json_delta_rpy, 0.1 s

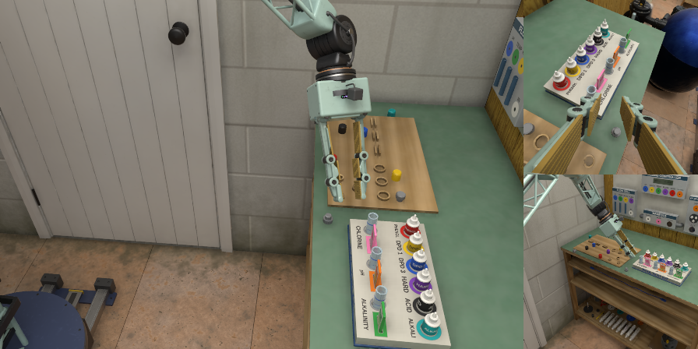R 986 142 117, 18 -61 -77, -94 -34 4, 39. Camera 887 -667 821, -9 76 -64, 99 11 0

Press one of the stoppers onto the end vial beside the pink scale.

{"arm": {"position": {"x": -6.0, "y": 3.6, "z": -1.8}, "rotation": {"roll": -3.4, "pitch": -1.6, "yaw": -0.7}}}
